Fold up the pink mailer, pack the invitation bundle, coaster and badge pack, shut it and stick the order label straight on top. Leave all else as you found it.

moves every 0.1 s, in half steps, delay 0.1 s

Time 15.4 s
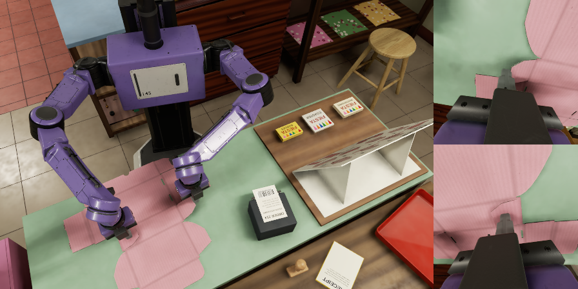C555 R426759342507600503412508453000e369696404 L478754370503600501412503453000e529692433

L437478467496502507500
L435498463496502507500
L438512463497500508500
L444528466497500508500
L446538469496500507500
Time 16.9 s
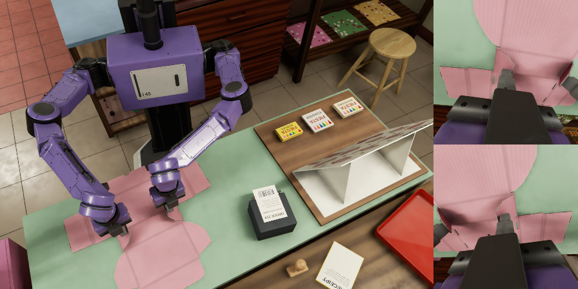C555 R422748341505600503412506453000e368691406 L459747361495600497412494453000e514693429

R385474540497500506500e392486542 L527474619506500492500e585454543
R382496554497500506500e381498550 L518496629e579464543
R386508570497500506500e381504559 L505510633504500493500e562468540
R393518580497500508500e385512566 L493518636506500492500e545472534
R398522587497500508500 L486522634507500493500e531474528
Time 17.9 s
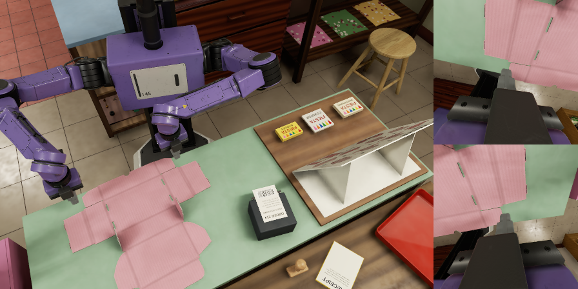C555 R381745366497600497412496453000e327692430 L461745409504600501412504453000e535678442

hold
hold
hold
R499526501 L500526500
R499550501 L500552500
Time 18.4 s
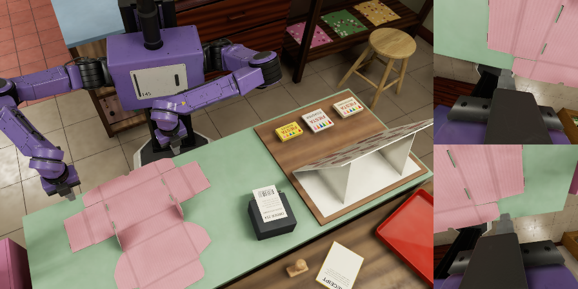C555 R379746368495600497412495453000e325693432 L461745412504600502412505453000e535677443

R497572503 L500574500e499536479
R499574501 L500578500e499540479
R499560501 L500562500e500534483
R501542501 L500544500500502500500e500524489
R506524503499494499500 L496524499500508500500e496516490
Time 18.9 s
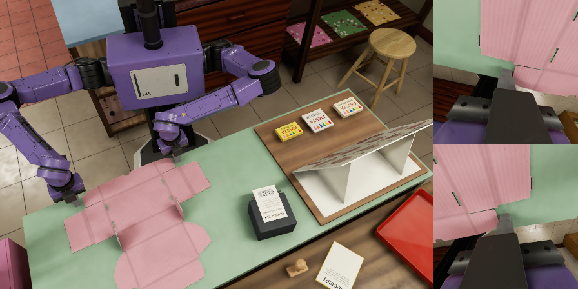C555 R378759369495600498412495453000e325697432 L461759412505600503412505454000e535683439

R511512506499486499500 L490512496500514500500e493514490
R514506506 L486504491500512500500
R516502507499492499500 L485504490497508500500
R511498506489496491500 L486498491486504494500
R507494504475498483500 L492494494472502488500
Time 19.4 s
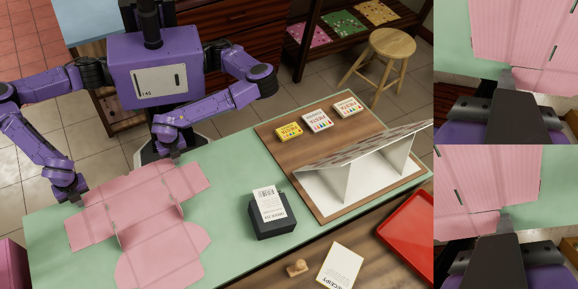C555 R381761370496600496415494448000e325697431 L459761411505600502409506459000e533685437

R506488503466498474500 L493488496460502486500e473460507
R507484504462500473500 L492484494456500484500e469454508
R511480503462512473500 L492480494458488483500e455448508
R516476507469522477500 L492480494463478486500
R521468510490520487500 L494488497486478497500
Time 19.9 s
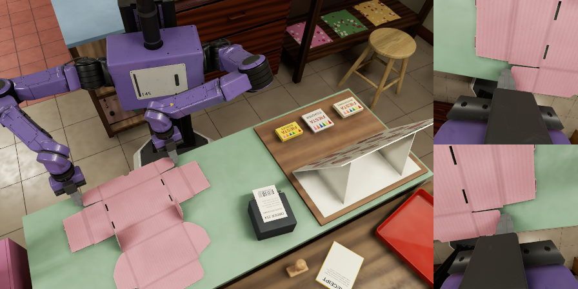C555 R381758370509596472412494452000e317704443 L459758411518596477411506455000e527678438

R525460514514512497500 L497500500508486509500
R538456521534502506500 L503510500528496520500
R549458527542496512500 L506516500535502524500e552552493
R559470534545492514500 L504514501539506526500e551560492
R565486537544490513500 L499512501537508523500e542556492
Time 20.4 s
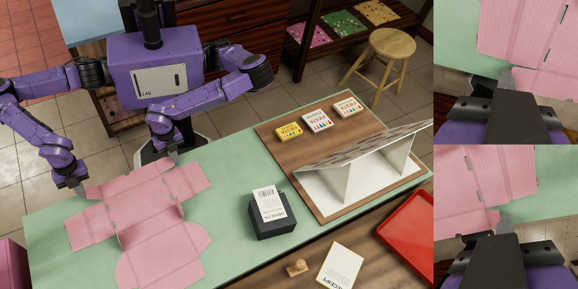C555 R386750373506598484410499457000e319700439 L459759411513598488413505450000e528678439

R565504534532494507500e553466442 L499508501527506516500
R562518532520496500500
R556532531509498494500
R549540527504500493500
R541548521503500492500
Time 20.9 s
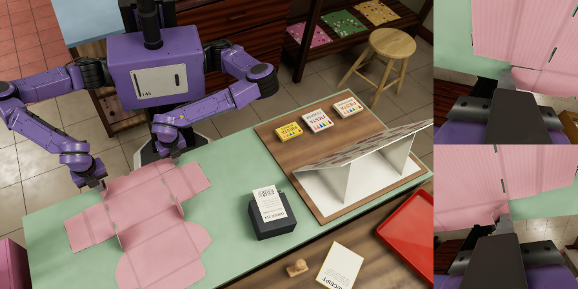C555 R399752380504600502412504453000e329692428 L459760411504600502412505453000e533685438

R531552517504500493500
R518538510
R510522507
hold
hold
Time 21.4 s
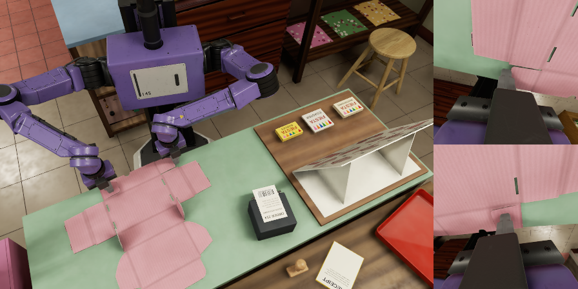C555 R404759382507600504412508453000e330694426 L459760412504600502412505453000e533685438

hold
L497500497
L494496494
L492486494
L486472491499500504500
L479462487
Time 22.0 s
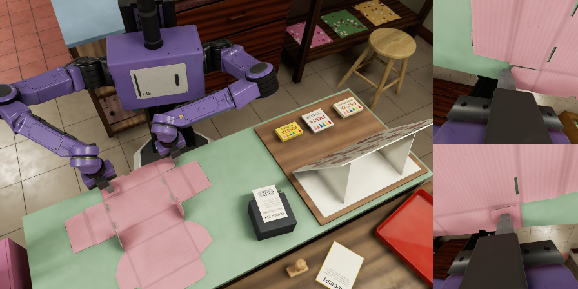C555 R404759382507600503412508453000e330694426 L459760412505600502412505453000e533685438

L472456483497500506500
L462454479496500507500e480486497
L451456473496502507500e472492491
L439470467496502510500
L432488463497502508500
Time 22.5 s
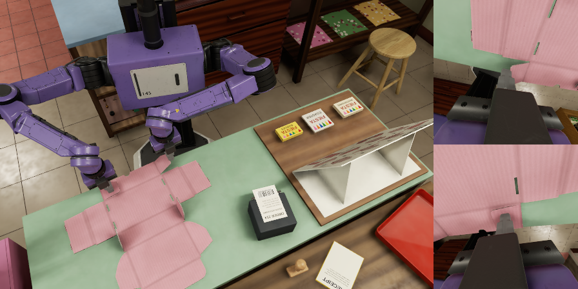C555 R404759382506600503412507453000e331694426 L454750409502600501412502453000e530680438

R497502494500500500500 L500500497500500500510
L504492499500500500505
hold
hold
hold
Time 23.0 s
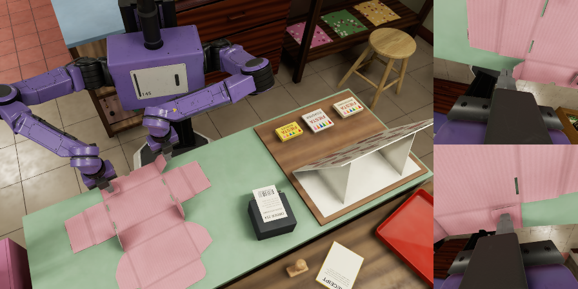C555 R404759382507600504412508453000e331694426 L453749408502600501412502453000e529680438

R499506499 L494498494499500501500
L487496490499498504500
R499508499 L479492484
L472492480499500504500
L466494477e473506487
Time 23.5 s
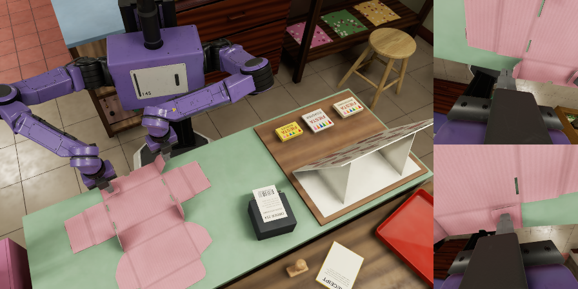C555 R404759382507600503412508453000e331694426 L451749407501600500412500452000e528680438

L465498479499500504500e473510484
L465506479
L468512479499500504500
L469518480499500504500
L469524480497500506500
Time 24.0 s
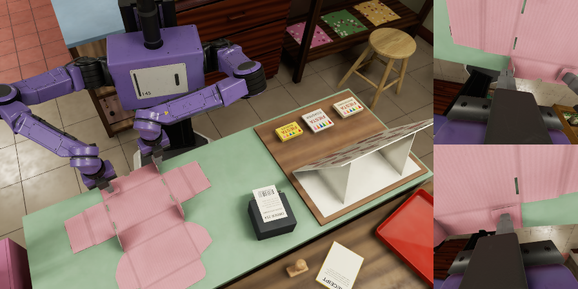C555 R404759382507600503412508453000e331694426 L444748403498600499412498452000e522681435

L465532479497500506500
L462540479496500507500e476532481
L465548479496500507500e479536481
L472550483e485536484
L483536489
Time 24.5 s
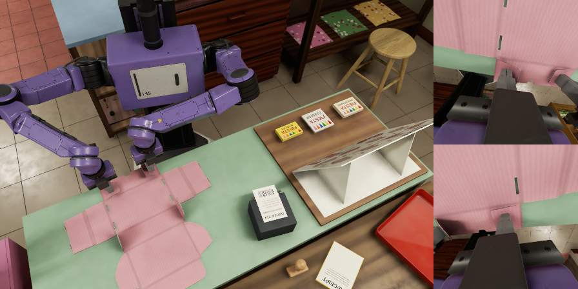C555 R404759382507600503412508453000e331694426 L437755399494600497412494452000e517686432

R496500499 L493514496499500501500
R492466494499498504500 L504466501500502500500
R483428489497498506500 L517426506501502499500e514462517
R476400467496496507500 L538398505503504494500e525450526
R472398449 L562400500503504494500e539454529
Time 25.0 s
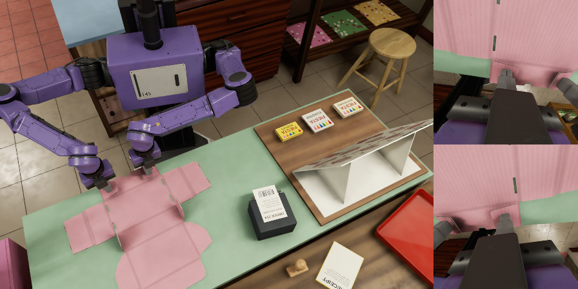C555 R403755381506600503412506453000e331692426 L436754398494600497412493453000e516686431

R468426419497496506500 L588426489504504493500e555470530
R463458397497496506500 L609458480504504493500e568486529
R453486387496496507500 L623486482504504493500e578502530
R441502389496494507500 L627502492504504493500e585510535
R430514395494494508500 L629514508503504492500e587514540
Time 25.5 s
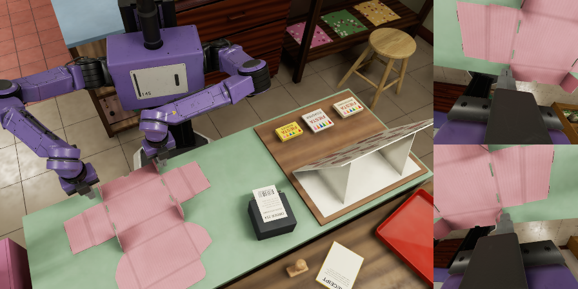C555 R396741365502600501413502450000e335687424 L453740396498600499411497455000e528680437

R419520400 L627520518504504490500e587516546
R413526403494496508500 L627526523504504490500e585518551
R414526410494496506500 L621526526506504492500e579520554
R431522427494496506500 L600522522
R451514450496498504500 L569514516
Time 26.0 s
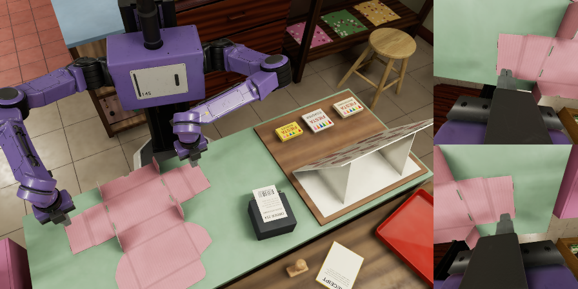C555 R380744345497600499415497447000e340691418 L479744398503600501409503458000e546684447

R473508473 L538508510
R487504487 L517504506
hold
hold
hold
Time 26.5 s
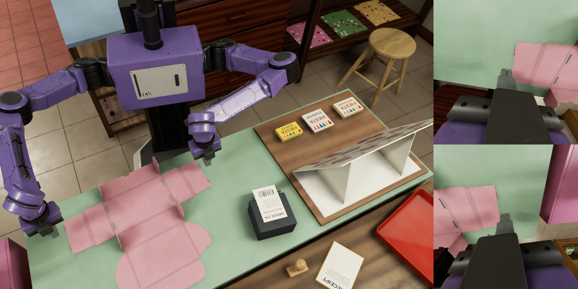C555 R373746338495600497416495447000e342692416 L488746401504600502409505459000e552685451

R501526499 L500526500
R500550497 L497550500
R500572497500498500500 L497572500501500499500e502534484
R501574496 L497576500e502536484
R500560497 L499562501e502532487
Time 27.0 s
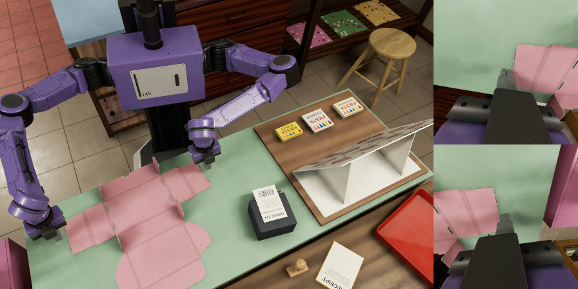C555 R373754338495600497416494446000e342694416 L488754400505600503409506458000e552688450

R500540500 L499542501e500522492
R504522504 L496522499e500514494
R508510506 L492510497
R511504506 L489504494
R511502506499500499500 L487502493497500500500
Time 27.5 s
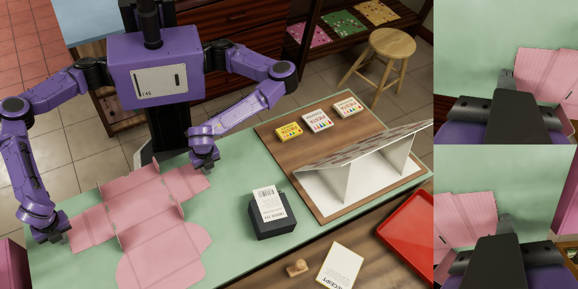C555 R374761338495600497416494446000e341697415 L488761400505600503409506458000e552692448

R510498504489500491500e472512517 L489498494486500494500
R506492503476498481500e446514536 L492490494472500488500
R504482501466498474500e429518553 L493482496459500484500
R506474503463500471500 L493474496456498484500
R510464504466512474500 L493466496460488486500
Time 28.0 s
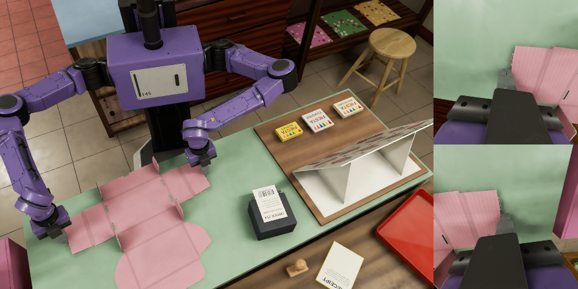C555 R375760338504599484416495446000e335699420 L486759399512598487410506458000e551690448

R514460509475522480500 L490462496470478490500
R521448510494520489500 L482450490490478501500e480468497
R530438516516512499500 L472438486507486513500e484476498
R544426524531504503500 L458424477521496524500e484486493
R556420531540500509500 L445420470527500530500e475486486
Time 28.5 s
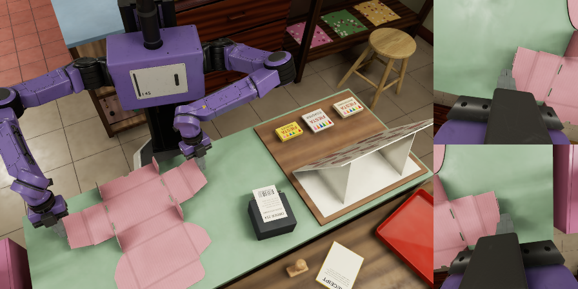C555 R378750340510596475410498456000e328698427 L483750398516596478415502447000e548683449

R570420540542498509500 L431422464529502533500e461494471
R579426546542494509500 L420428458528504531500e448498461
R589438550531492503500 L410438451518508527500e435498454
R590450552520490497500 L408450450507510518500e431498456
R568468540510492496500 L432468463500508511500
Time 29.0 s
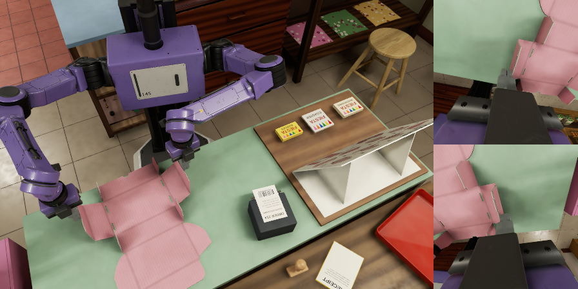C555 R393735349506600501411506454000e342688418 L468735390496600496414495449000e539681443

R531486520 L466486483
R477510489500498503500 L520510511501502499500
R435530463497500506500 L566530536503500494500
R404552446494500508500e482534498 L597552553504500490500e580518544
R396558440493498510500e483538497 L604558560506502489500e585526549
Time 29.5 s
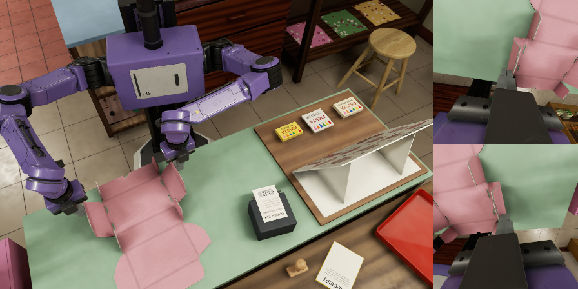C555 R393735349505600503413506452000e344686417 L468735390495600497413494452000e536681441

R415518454493484510500e492520497 L582516549506516492500
R448460476494466508500e500494503 L549462533504534493500
R496412507496442504500e507476504 L507420516501558496500
R537400531497422503500e511470503 L473410507500578497500
R576426549499408501500e513476502 L442426504501592499500
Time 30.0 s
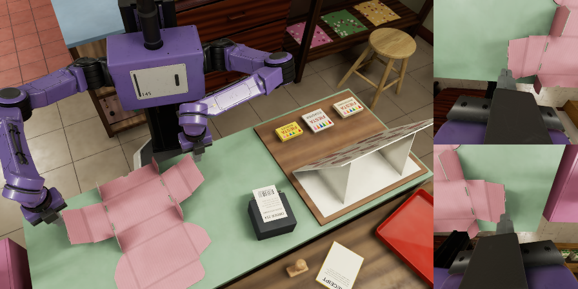C555 R382731343500600500425500434000e343688417 L480732397500600500404499471000e547683448

R603460556501404501540e518488493 L419448504501598499540
R618488560501402501540e526498486 L405474509501598499540
R625500562501402501540e531504480 L398488513500598500540
R627506563500402500540e537506478 L397498518500598500520
R628508565501402499534e544508473 L397500518499598501500
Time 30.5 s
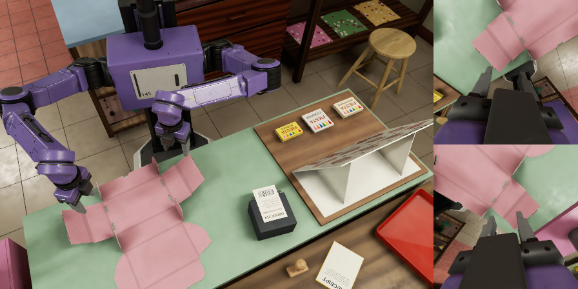C555 R403725355499600499484499401061e347686416 L462723399501600500408500539060e536682441

R627514563501402499500e550514471 L399512518500598500500
R620526559501406499500e554520469 L405524515501594501500
R593560546500432500500e540534472 L428552512501568501500
R559590529500462500500e519548479 L455572508499538501500
R528592514e504548484 L482572504499514501500
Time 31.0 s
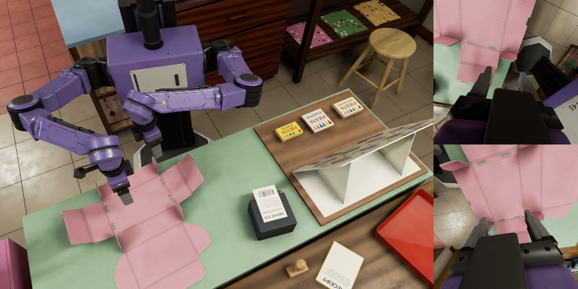C555 R427731366499600500545500411080e357689410 L444728402501600501449500586060e521689431

R511572506 L493554501
R503538503 L499530501
hold
hold
hold
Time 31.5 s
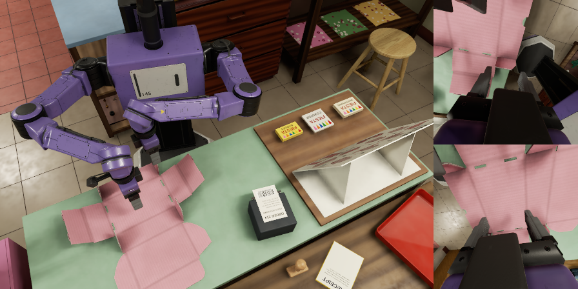C555 R430742367500600500548500412080e357696408 L442737403500600500452500588060e520697429

L501500499
hold
R500500500
R500504500 L500502500
R501530496 L501516496
R501558493 L503532492
R501582490e497542494 L503546492
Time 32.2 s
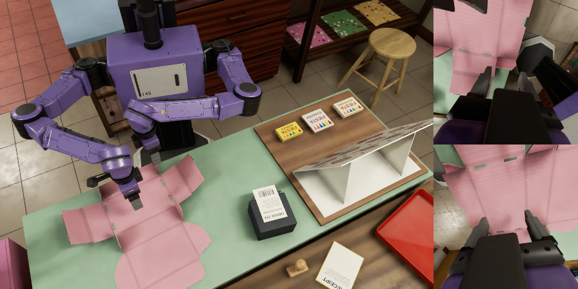C555 R430743367500600500548500412080e357696408 L442738403500600500452500588060e520697429

R501588493e497548494 L501548493
R501572496e500544494 L500540497
R500552500e496532499 L501528499
R500534500e499520499 L506518494
R500526500e496510501 L510512487
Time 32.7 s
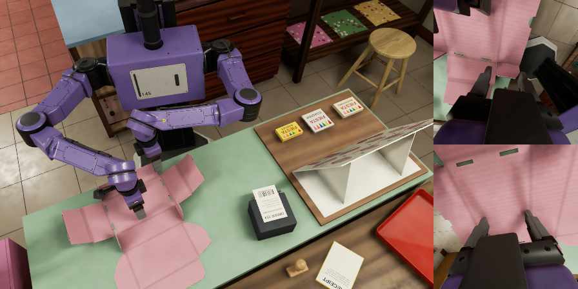C555 R430759366500600500548500412080e357705406 L443746401500600500452500588060e521703429

R500516500e501508499 L510502482
Re501508499 L513494476
L520484461
L529478446e500498500
L537480432499500499500
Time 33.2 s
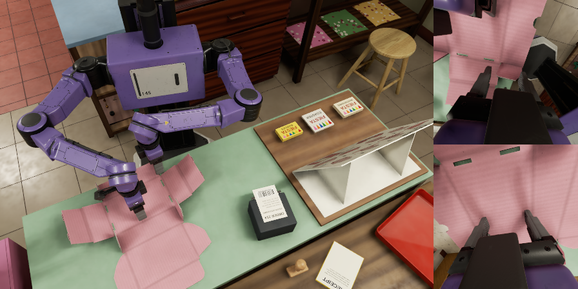C555 R430760366500600500548500412080e357706406 L444746399500600501452499588061e521703429

L542488425
L544504423
R500510500 L544516423e499518499
R500476500 L544530425e497530497
R500436500 L539538431
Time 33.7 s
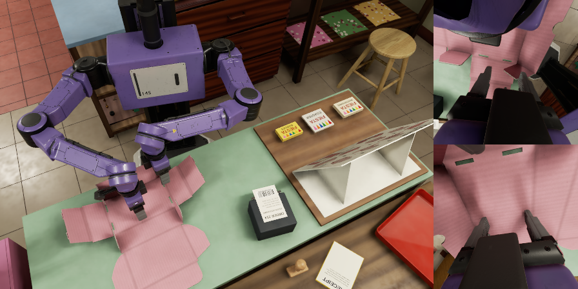C555 R430760366500600500548500412079e357706406 L451742386499600502452498588060e521703429

R500396500 L527534451
R496382507
R483400534
R468430562e453466527
R456468586
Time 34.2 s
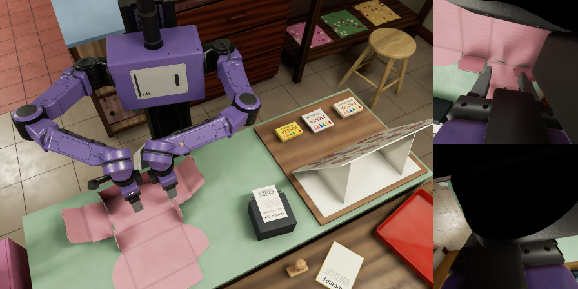C555 R429743367500600499548500412080e356696408 L456747376500600501452499588060e520707428

R453502592500500500470
R466546570
R481578538503500500500
R496574510e492536497
R503548497e500526494
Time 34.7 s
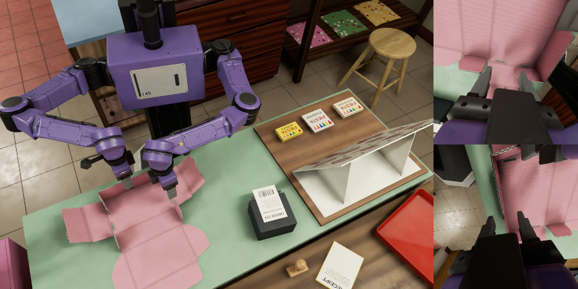C555 R422744382500600499548499412050e344696414 L456747376500600501452500588060e520707428

Re501516496
hold
hold
R499500499500500500460
R499500499500500500460
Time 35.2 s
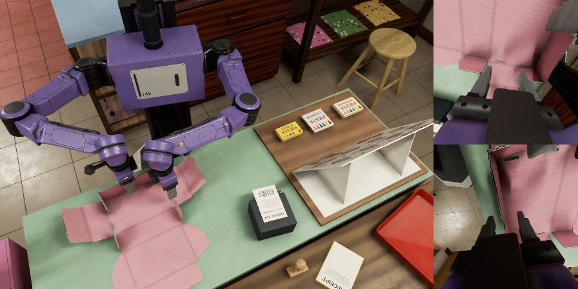C555 R422750382500600500548500412050e344700413 L456747376500600501452500588060e520707428

R499500499500500500467
hold
hold
hold
R500504500 L506478492
R500508500 L513458479
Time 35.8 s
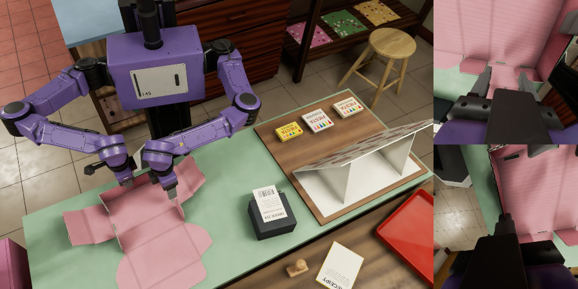C555 R422750382500600500548500412003e344700413 L457747376500600501452500588060e520707428

R500510500 L526452455e484476498
R500514500 L537468438500502500518e477490497
L544486425e469500494
L546502424e468504496
L534528441e476516496
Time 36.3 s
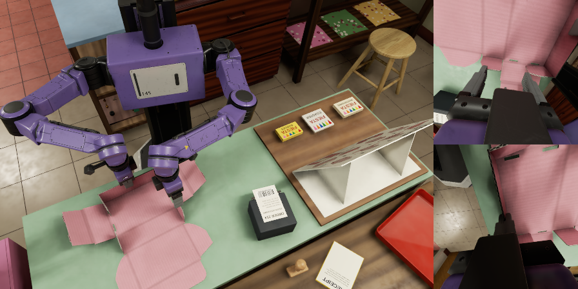C555 R422750382500600499548499412003e344700413 L463740366500600501453499588078e517704427

L523558463e493534499
L510580482e504548499
L504588493
L499564501
L491534511
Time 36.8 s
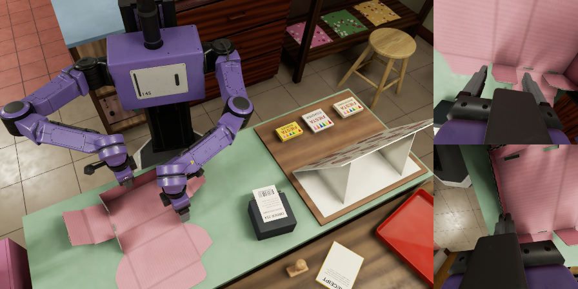C555 R422750382500600499548499412003e344700413 L466752360500600501453500588078e514710427

L489498517
L487474521
R501514499501502501500 L484460527
L477456537500502500500e516478504
R501514496500506500500 L471462548e514484503
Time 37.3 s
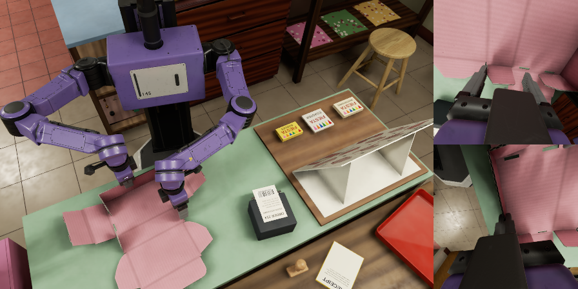C555 R422750382500600500549500413003e344700413 L465750364501600499452501588079e517710427

L467470555
L464484558
L464496558
L469510554
R501514493500510500500 L473522546e508510500
